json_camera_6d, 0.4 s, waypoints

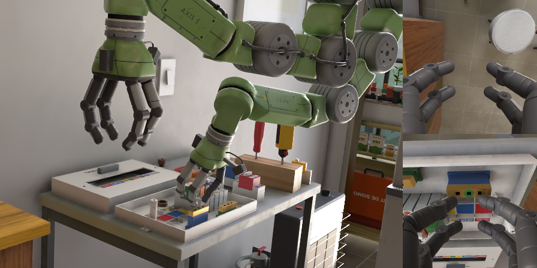R -17 141 1244, -35 85 39, -59 12 -80, 25, tips 18 -22 146, 18 19 146, -18 18 145, -18 -18 145. L -125 3 842, -7 97 21, 86 17 -47, 39, tips 18 28 146, 18 -27 146, -18 -27 146, -18 28 147. Base. Camera 1313, 8 -98 -21
{"right": {"position": [-0.017, 0.141, 1.244], "rotation": [0.727, 0.508, -0.461, -0.591, 0.122, -0.798], "gripper": 0.025, "thumb": [0.018, -0.022, 0.146], "index": [0.018, 0.019, 0.146], "middle": [-0.018, 0.018, 0.145], "ring": [-0.018, -0.018, 0.145]}, "left": {"position": [-0.125, 0.003, 0.842], "rotation": [0.497, -0.148, 0.855, 0.864, 0.168, -0.474], "gripper": 0.039, "thumb": [0.018, 0.028, 0.146], "index": [0.018, -0.027, 0.146], "middle": [-0.018, -0.027, 0.146], "ring": [-0.018, 0.028, 0.147]}, "base": [0.000, 0.000, 0.000]}

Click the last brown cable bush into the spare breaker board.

{"right": {"position": [-0.016, 0.140, 1.243], "rotation": [0.726, 0.511, -0.460, -0.591, 0.121, -0.798], "gripper": 0.031, "thumb": [0.018, -0.024, 0.147], "index": [0.018, 0.024, 0.147], "middle": [-0.018, 0.024, 0.147], "ring": [-0.018, -0.024, 0.147]}, "left": {"position": [-0.125, 0.003, 0.842], "rotation": [0.497, -0.147, 0.855, 0.864, 0.169, -0.474], "gripper": 0.038, "thumb": [0.018, 0.028, 0.146], "index": [0.018, -0.027, 0.146], "middle": [-0.018, -0.027, 0.146], "ring": [-0.018, 0.028, 0.147]}, "base": [0.000, 0.000, 0.000]}
